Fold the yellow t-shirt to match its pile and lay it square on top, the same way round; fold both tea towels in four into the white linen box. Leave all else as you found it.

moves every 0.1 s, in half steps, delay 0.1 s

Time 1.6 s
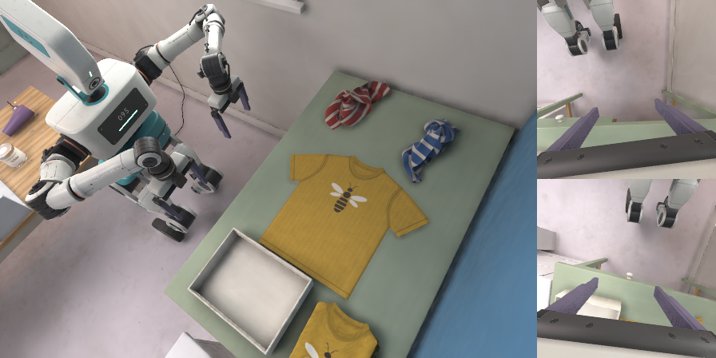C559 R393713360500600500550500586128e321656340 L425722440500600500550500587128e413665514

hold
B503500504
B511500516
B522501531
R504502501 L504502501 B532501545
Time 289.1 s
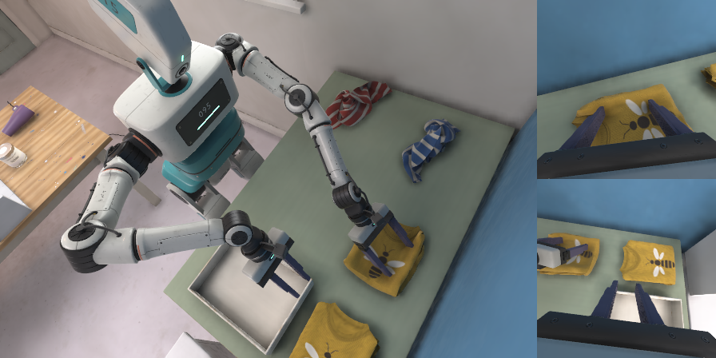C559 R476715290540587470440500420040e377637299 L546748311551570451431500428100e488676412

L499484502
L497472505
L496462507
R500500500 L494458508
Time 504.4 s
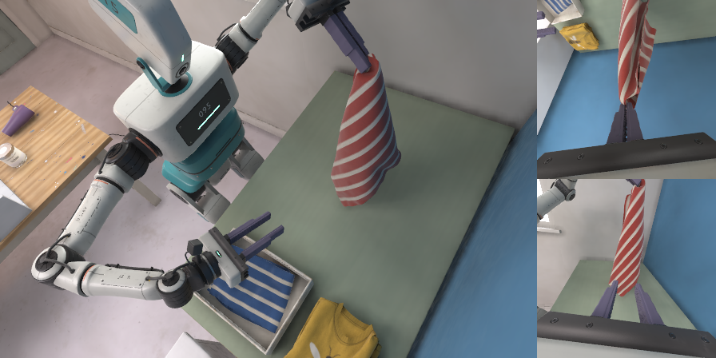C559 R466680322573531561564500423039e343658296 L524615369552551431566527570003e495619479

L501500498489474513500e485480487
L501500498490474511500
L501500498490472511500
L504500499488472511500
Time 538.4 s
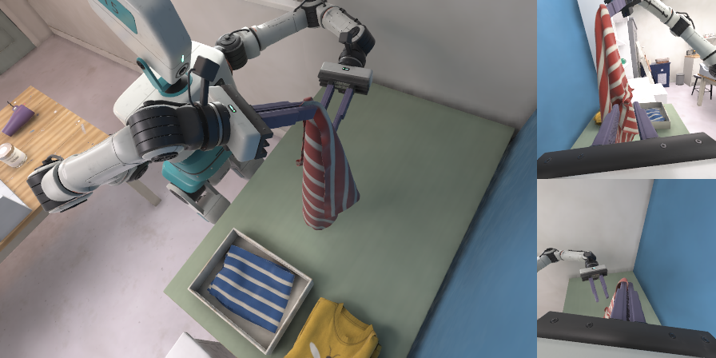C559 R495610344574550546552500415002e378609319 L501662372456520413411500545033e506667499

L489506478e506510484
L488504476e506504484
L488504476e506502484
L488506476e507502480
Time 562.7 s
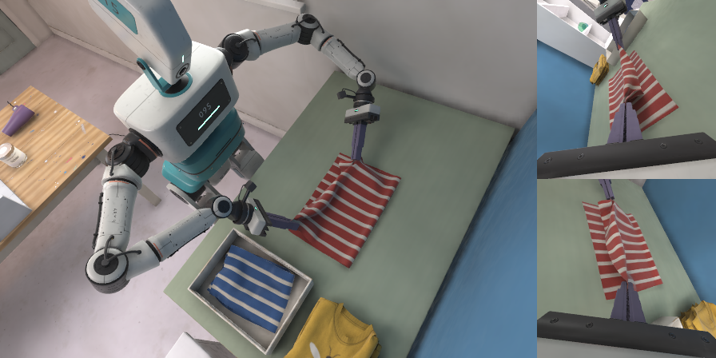C559 R472738341572570500541457420002e373664293 L526737395475545415453571552002e497688509

R495502503485492496500 L495502503500520484500
R495502503483492496500 L495500503500520482500
R495502505483492496500e498524500 L493500504502520481500e503498495
R495500505485492496500 L495500503502520483500
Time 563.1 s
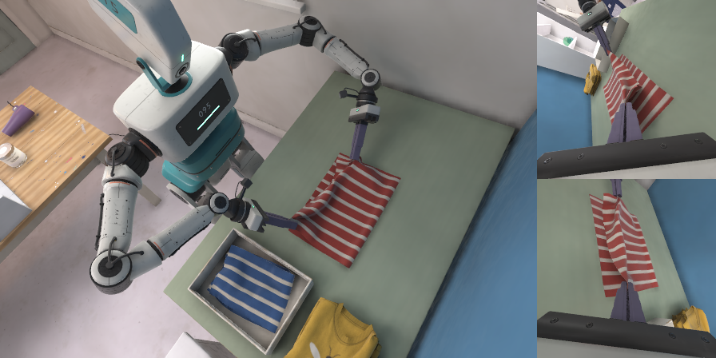C559 R471738342575567496545446429002e373667293 L524737396468549419472577558002e498688506

R497500503486494495500e482550500 L496500501501518485500
R497502505489494497500e466582506 L496500501499512488500
R497500503491496496500e456600513 L496500501500510490500
R499498504490494494500e455610527 L497500503502510489500
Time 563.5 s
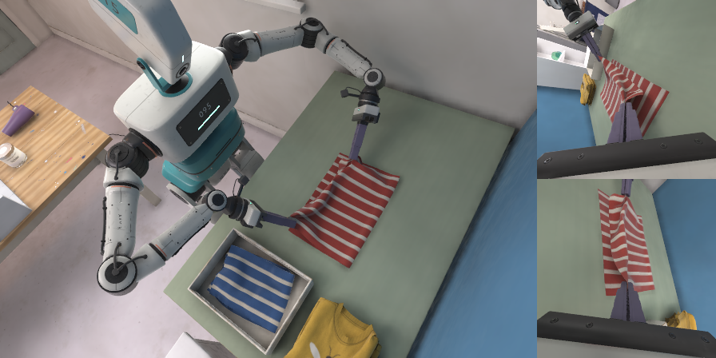C559 R470738343576564493546438436002e367683294 L523737397464553423487578561002e499689504

R501500506491494496500e456614537 L499502502500510492500
R497500497493498498500e455602544 L499500502501508494500
R494502491495502497500e468562530 L498500500501504496500
R497502495e486522512
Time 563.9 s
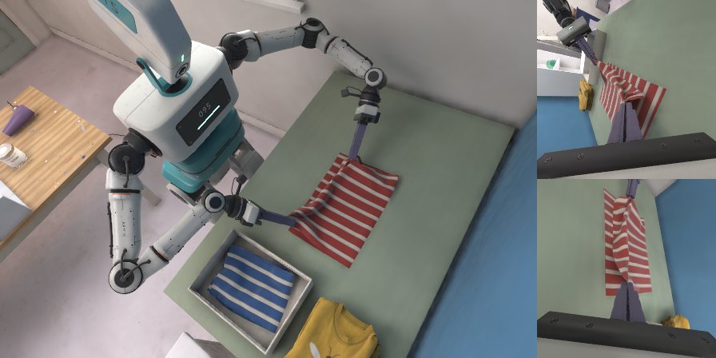C559 R470738343578562492547434441002e358703302 L523737397463556426496579562002e500688504

Re499504502
hold
hold
hold
R500502502e492530518 L500504500
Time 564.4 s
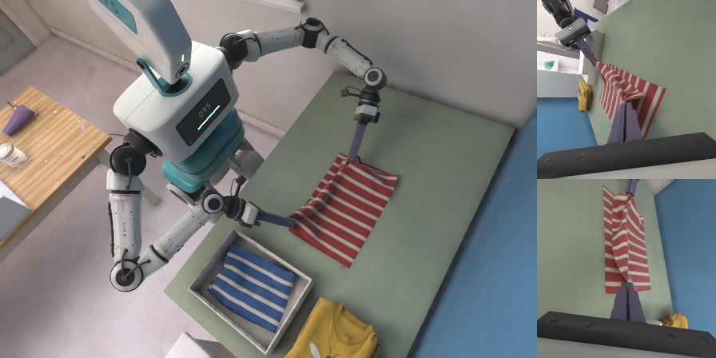C559 R470738343578562491546433441002e358703302 L523737397463556426496579562002e500688504

R503506505500498500500e483564541 L502508500
R508504515500496498500e482602578 L502510501
R503508505e474626622 L500512502
R493518487498504500500e469602621 L500514502
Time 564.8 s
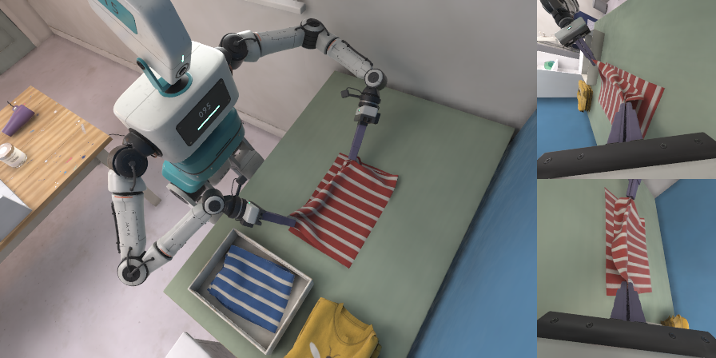C559 R471739345579561494547434442002e354724319 L523739397463556426496579562002e500689503

R490518484499506502500e480554579 L502516501
R496510493e493524539 L502514500
hold
hold
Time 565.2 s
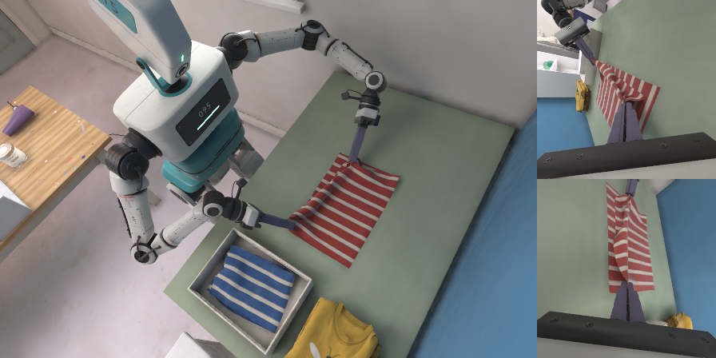C559 R469742343578562492546434441002e351731330 L523742397463556426496579562002e500690503

hold
hold
R500500500500500500518 L500500500500500500518
hold
hold
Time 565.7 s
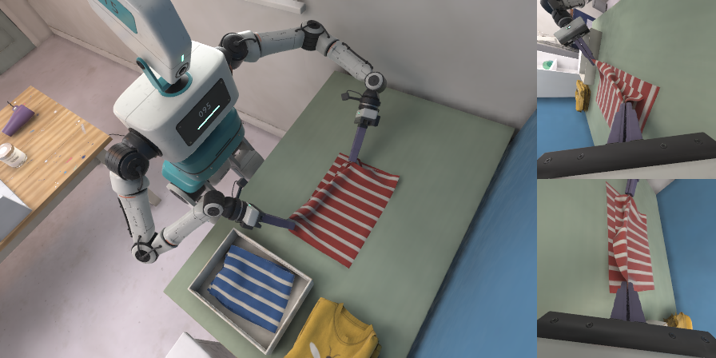C559 R469742343578562491546434441002e351731330 L523742397463556426496579562006e500690503

hold
hold
hold
R498498500 L500498502
R494496501502500500500 L503498505
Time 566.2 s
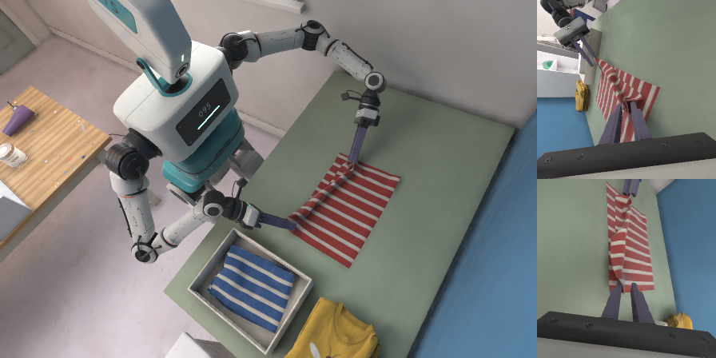C559 R469742343578562491546434441020e351731330 L523742397463556426496579562020e500690503

R488494503504502501500 L504496509
R483492504504504501500 L507494513
R479488505504504501500 L508492517
R478484503507504502500 L509490519
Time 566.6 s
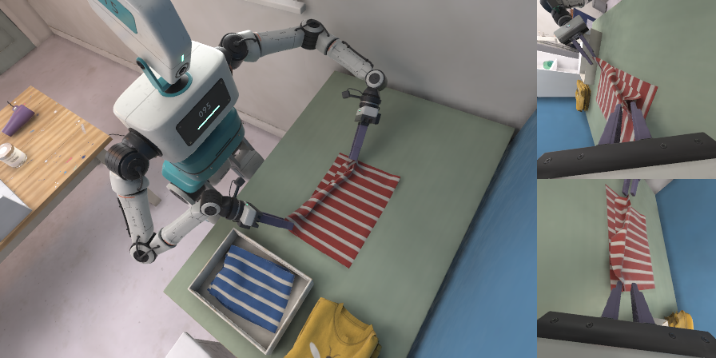C559 R466740343577563492545436438020e349730330 L524741400463556426496579562020e499689504

R482484502507504502505 L509488519500500500505
R487484499509506502500 L509488519500500498500
R491482496513508503508 L508488517501500494508
R493482496519510504500 L508486517503498489500
